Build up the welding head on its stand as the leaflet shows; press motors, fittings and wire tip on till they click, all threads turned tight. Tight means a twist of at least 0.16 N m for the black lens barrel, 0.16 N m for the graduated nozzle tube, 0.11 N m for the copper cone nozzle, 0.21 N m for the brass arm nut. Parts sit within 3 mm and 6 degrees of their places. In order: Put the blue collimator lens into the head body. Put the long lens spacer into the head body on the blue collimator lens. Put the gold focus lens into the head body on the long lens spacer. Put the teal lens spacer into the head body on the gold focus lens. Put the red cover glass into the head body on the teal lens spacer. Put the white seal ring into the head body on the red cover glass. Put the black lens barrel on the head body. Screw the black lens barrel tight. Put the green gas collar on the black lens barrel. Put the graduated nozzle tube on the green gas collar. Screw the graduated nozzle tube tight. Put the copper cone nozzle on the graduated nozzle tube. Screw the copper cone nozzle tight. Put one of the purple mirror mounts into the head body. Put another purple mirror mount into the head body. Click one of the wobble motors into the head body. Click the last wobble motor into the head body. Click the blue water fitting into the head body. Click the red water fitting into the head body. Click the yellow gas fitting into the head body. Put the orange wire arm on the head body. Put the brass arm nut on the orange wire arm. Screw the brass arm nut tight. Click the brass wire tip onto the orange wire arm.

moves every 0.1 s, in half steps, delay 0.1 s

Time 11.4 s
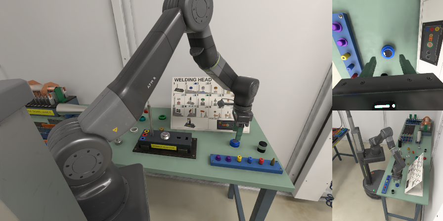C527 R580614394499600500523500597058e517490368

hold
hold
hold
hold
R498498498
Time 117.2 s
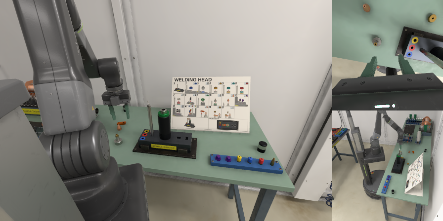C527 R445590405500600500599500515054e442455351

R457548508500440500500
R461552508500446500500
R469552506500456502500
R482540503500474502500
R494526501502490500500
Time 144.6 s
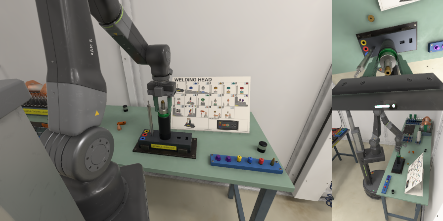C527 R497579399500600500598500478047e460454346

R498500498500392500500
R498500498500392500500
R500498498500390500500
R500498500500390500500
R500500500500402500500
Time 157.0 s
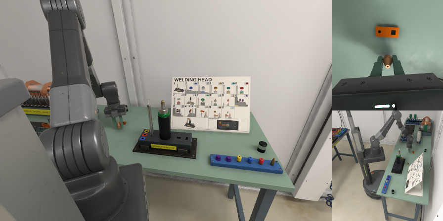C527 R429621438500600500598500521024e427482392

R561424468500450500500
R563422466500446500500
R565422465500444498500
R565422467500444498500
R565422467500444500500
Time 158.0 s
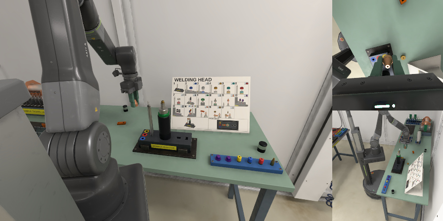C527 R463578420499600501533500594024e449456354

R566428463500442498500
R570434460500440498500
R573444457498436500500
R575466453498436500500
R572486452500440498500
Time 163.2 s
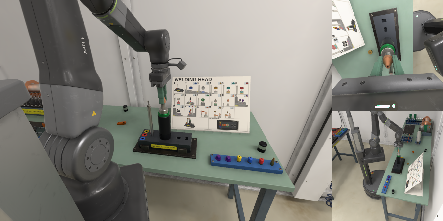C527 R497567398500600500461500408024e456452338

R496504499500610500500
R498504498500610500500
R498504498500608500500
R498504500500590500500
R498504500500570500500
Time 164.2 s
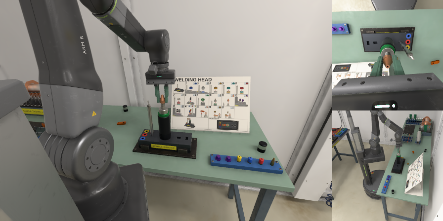C527 R496568398500600500401500516024e456452338

R498504500500500500510
R498504500500500500508
hold
hold
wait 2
R500498498502496500500
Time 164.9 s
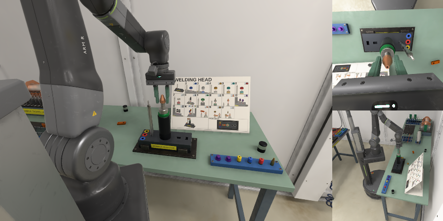C527 R496568399500600500401500516032e457452338

R500498498502476500500
R498498500500450500500
R498498500500422500500
R498498500500402500500
R500498500500394500500
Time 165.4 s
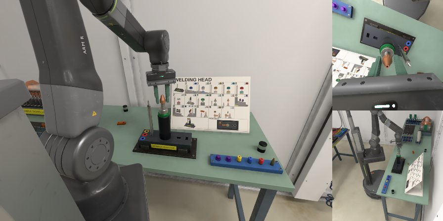C527 R496568399500600500405500470032e456452338

R500500500500392500500
R500500498500390500500
R498500498500390500500
R498500498500392500500
R498500498500392500500
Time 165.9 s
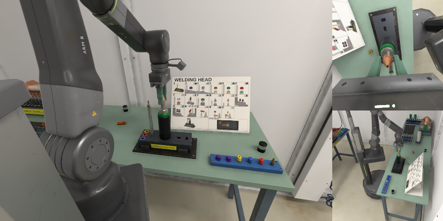C527 R496568399500600500478500402032e456452338

R500498498500390500500
R500498500500390500500
R500500500500392500500
R498500498500392500500
R498500498500392500500
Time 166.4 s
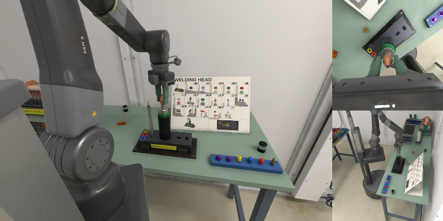C527 R496568399500600500573500432032e457452338

R498500498500392500500
R500500500500390500500
R500498500502390500500
R500498498502392500500
R498500498500392498500
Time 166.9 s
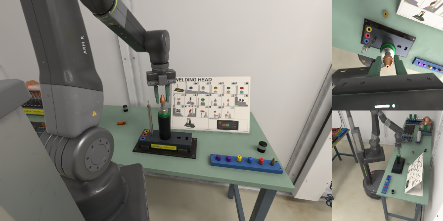C527 R496568399499600500595500530032e457452338

R498500500500392498500
R500500500500394500500
R500498498500410500500
R498498498500432500500
R498500498500456500500
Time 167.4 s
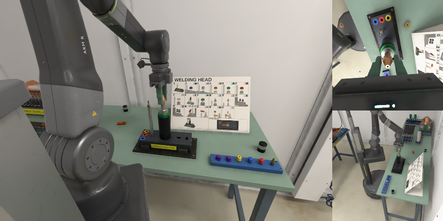C527 R496568399500600500532500595032e456452338

R500500500500476500481
R500500500500490500500
hold
hold
hold
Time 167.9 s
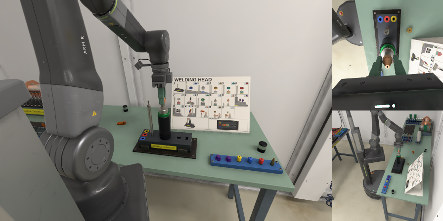C527 R496568399500600500516500599024e457452338

hold
R498498498500504500500
R498498498500524500500
R500498498500548500500
R500498498500576500500
R498498498500598500500
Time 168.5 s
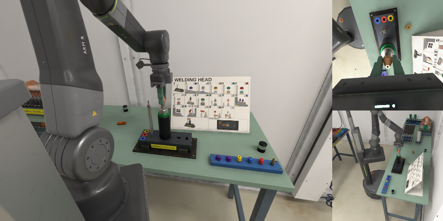C527 R496568399500600500535500594024e456452338

R498498498500608500500
R498498498500610500500
R498498498500608500500
R498498498500608500500
R498498498500610500500
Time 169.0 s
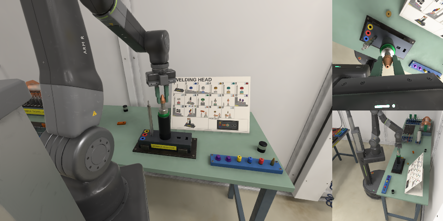C527 R496568399500600500598500522024e456452338

R498498498500610500500
R498498498500608500500
R498498498500608500500
R498498498500610500500
R498498498500610500500
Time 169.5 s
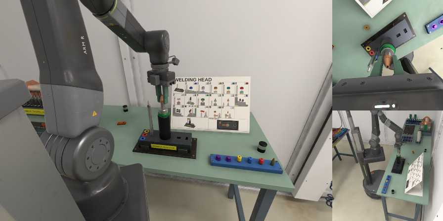C527 R497568399500600500568500426024e456452338

R498500498500608500500
R498500498500608500500
R496500499500608500500
R496500499500610500500
R496500499500610500500
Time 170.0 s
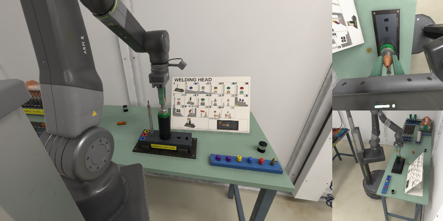C527 R497568399500600500470500404024e456452338

R498500498500608500500
R498500500500608500500
R498500500500606500500
R498500500502590500500
R498500500502568500500
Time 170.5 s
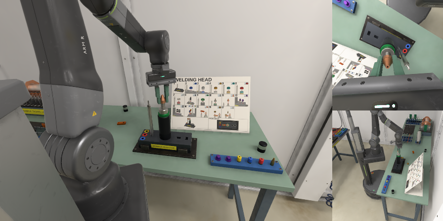C527 R497568398500600500403500477024e457452338

R498500500500544500500
R498498500500526500500
R498498500500512500500
hold
hold
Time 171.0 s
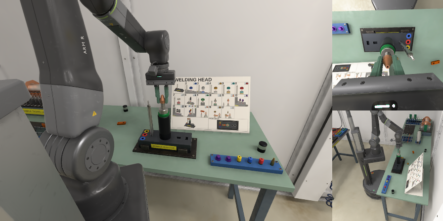C527 R496568398500600500401500516024e457452338

R498498500500500500510
R498498500500500500508
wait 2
R498500498500496500500
R500500498500476500500
R500500498500450500500
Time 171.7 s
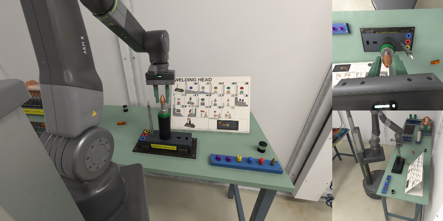C527 R496568399500600500401500515032e456452338

R498500498500422500500
R498500498500402500500
R500498500500392500500
R500498500500390500500
R500500498500392500500
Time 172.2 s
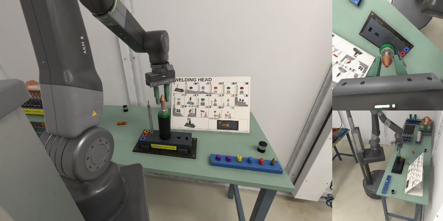C527 R496568399500600500419500442032e456452338

R498500498500392500500
R498500498500392500500
R500498500500392500500
R500498500500390500500
R498500498500390500500
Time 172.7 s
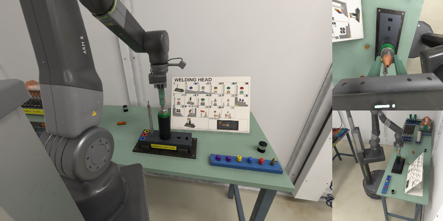C527 R496568399500600500509500400032e456452338

R498500498500392500500
R500500500500392500500
R500500500500392500500
R498498498500392500500
R498498498500390500500
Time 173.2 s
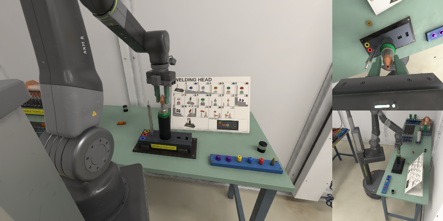C527 R496568399500600500591500458032e457452338

R500500498500390498500
R500500500500392498500
R498498500500392500500
R498498498500392500500
R500500498500394500500
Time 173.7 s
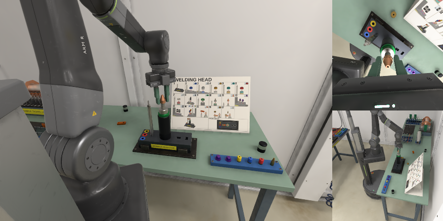C527 R496568399500600500582500557032e456452338

R500500498500410500500
R500500500500432500500
R498498500500456500500
R498498498500474500481
hold
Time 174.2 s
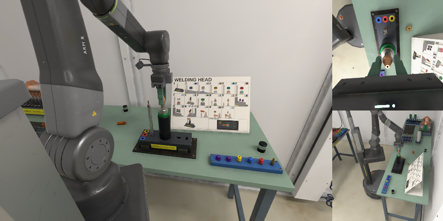C527 R496568399500600500521500598032e457452338

R500500498
hold
hold
hold
R500500498500504500500
R500500498500524500500
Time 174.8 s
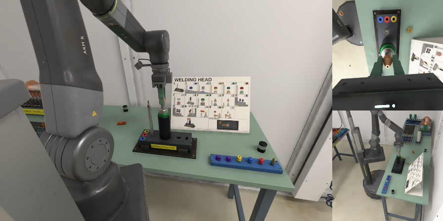C527 R496568399500600500516500599024e457452338

R500500498500548500500
R500500498500576500500
R500500498500600498500
R500500498500608500500
R500500498500608500500
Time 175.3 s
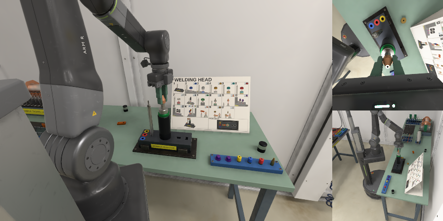C527 R496568399500600500567500575024e456452338

R498500498500608500500
R498500498500608500500
R498500498500610500500
R498500498500610500500
R498500498500608500500
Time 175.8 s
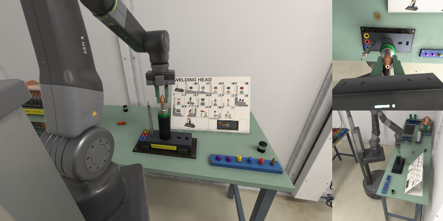C527 R497568399500600500598500480024e456452338

R498500498500608500500
R498500498500610500500
R498500498500610500500
R496500499500608500500
R496500499500608500500
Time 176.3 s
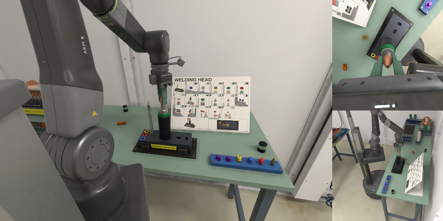C527 R497568399500600500532500405024e457452338

R496500499500608502500
R496500499500610502500
R496500499500610500500
R496500501500608500500
R496500501500608502500
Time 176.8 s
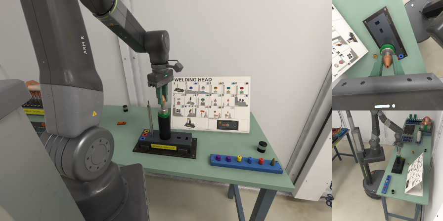C527 R497568398500600500434500425024e456452338

R496500501500606500500
R496500501500590500500
R498500500502568500500
R498500500500544500500
R498500500500526500500
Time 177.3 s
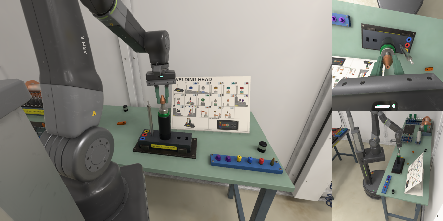C527 R496568398500600500400500504024e456452338

hold
hold
hold
R498500500500500500510
R498500500500502500508
hold
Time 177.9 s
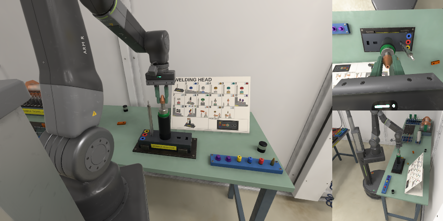C527 R496568398500600500401500515024e457452338

hold
R498500498500486500500
R498500498500462500500
R500500500502436500500
R500498500500410500500
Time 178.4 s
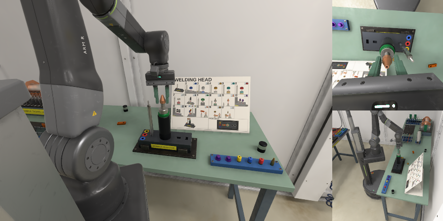C527 R496568399500600500400500503032e457452338

R500498498500396500500
R498500498500392500500
R500500498500392500500
R500500500500392500500
R500498500500390500500
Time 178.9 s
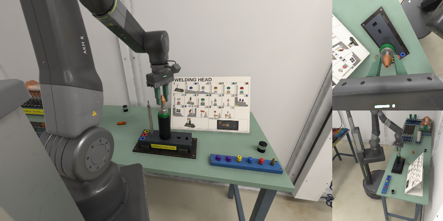C527 R496568399500600500440500420032e456452338

R498498500500390500500
R498500498500392500500
R498500498500392500500
R500500498500392500500
R500498500500392500500
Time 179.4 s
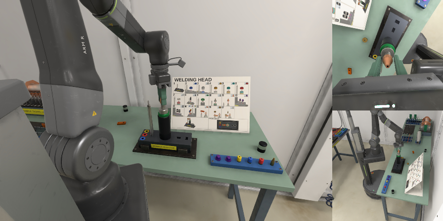C527 R496568399500600500539500408032e456452338

R498498500500390500500
R498500498500390500500
R500500498500392498500
R500500498500392498500
R498498500500390500500
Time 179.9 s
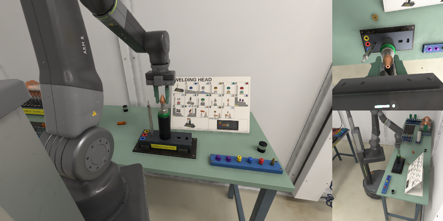C527 R496568399500600500599500488032e457452338

R498498500500390500500
R500500498500392500500
R500500498500392500500
R500500498500402500500
R498498500500420500500
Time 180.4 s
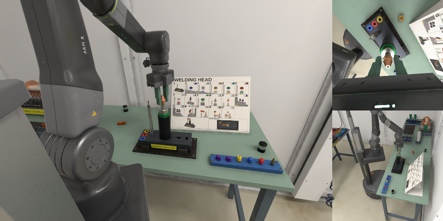C527 R496568399500600500560500580032e457452338

R498498500500444500500
R500500498500466500500
R500500498500482500481
hold
hold
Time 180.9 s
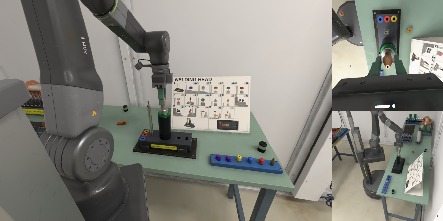C527 R496568399500600500516500599032e457452338

hold
hold
hold
R498500498500514500500
R498500498500538500500
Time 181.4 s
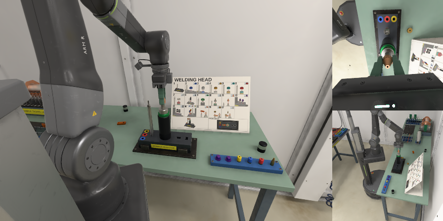C527 R496568399500600500516500599024e457452338

R498500498500564500500
R500500498500588500500
R500500498500604500500
R498500498500608500500
R498500498500608500500
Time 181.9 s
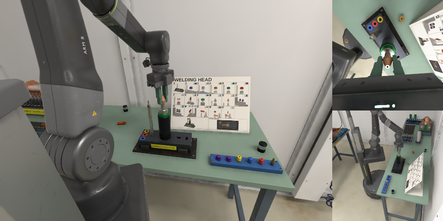C527 R496568399500600500574500567024e457452338

R498500498500610500500
R498500498500610500500
R498500498500608500500
R498500498500608500500
R498500498500610500500
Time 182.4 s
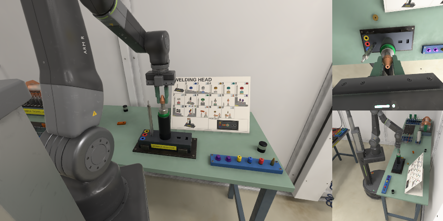C527 R497568399500600500595500470024e457452338

R498500498500610500500
R498500498500608500500
R498500498500608500500
R498500498500608502500
R498500498500610502500
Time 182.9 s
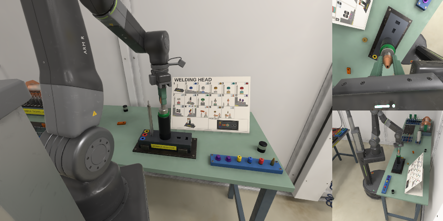C527 R497568399501600500522500402024e457452338

R496500499500610500500
R496500499500602500500
R496500499500588502500
R498500498500574502500
R498500500500564500500
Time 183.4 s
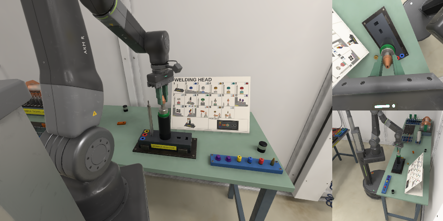C527 R497569399500600500432500427024e457452338

R496500501500552500500
R498500498500540500500
R500500498500528500500
hold
hold
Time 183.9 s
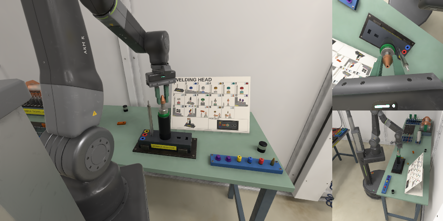C527 R496569399500600500407500463024e457452338

R498500498
hold
R498500498500508500500
R498500498500524500500
R498500498500526500500
R498500498500514500500
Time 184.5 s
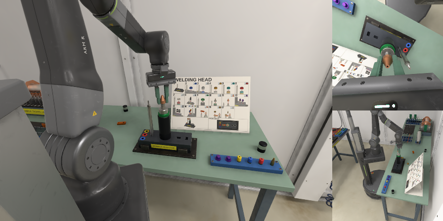C527 R496569399500600500403500474024e457452338

hold
hold
R498500498500516500500
R498500498500530500500
R498500498500522500500
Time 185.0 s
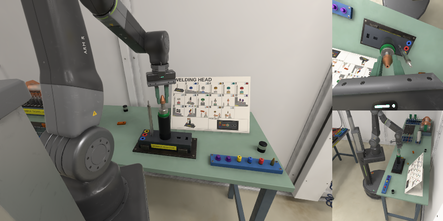C527 R496569399500600500401500484024e457452338

hold
hold
R498498498500504500510
hold
hold
hold
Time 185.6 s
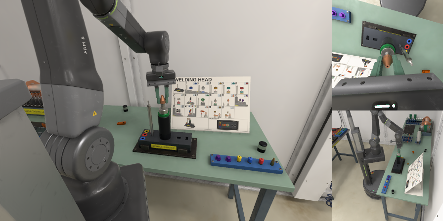C527 R496569399500600500400500490024e457452338

R500496498
R500484498
R500470498
R498456498
R500448498500496500494
